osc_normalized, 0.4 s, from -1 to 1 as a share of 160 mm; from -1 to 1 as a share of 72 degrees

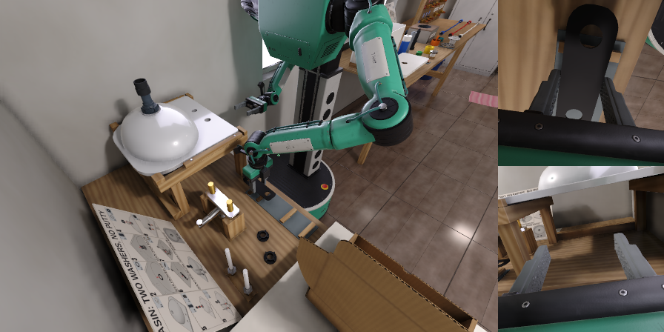R 278 -133 149, 99 9 13, 9 -100 -1, 76. L 492 219 55, 0 0 -100, -100 -3 0, 47. Base. Camera 879 667 751, -43 -56 -70, -76 65 -5

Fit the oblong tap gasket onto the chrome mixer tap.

[0.002, 0.000, -0.001, 0.000, 0.000, 0.000, -0.38, 0.417, -0.019, 0.467, 0.009, -0.002, -0.020, 0.23, 0.000, 0.000, 0.000]
